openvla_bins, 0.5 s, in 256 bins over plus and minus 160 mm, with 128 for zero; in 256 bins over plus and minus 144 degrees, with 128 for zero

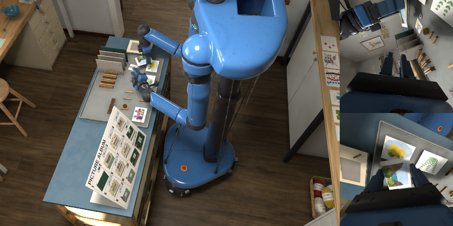R -149 -349 1912, 0 54 84, 35 79 -51, 71. L -209 -244 1771, -42 -67 61, -37 74 56, 22. Base. Camera 1510, 1 -54 -84

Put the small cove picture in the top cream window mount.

128 128 128 128 128 128 188 128 128 128 128 128 128 60 121 67 128
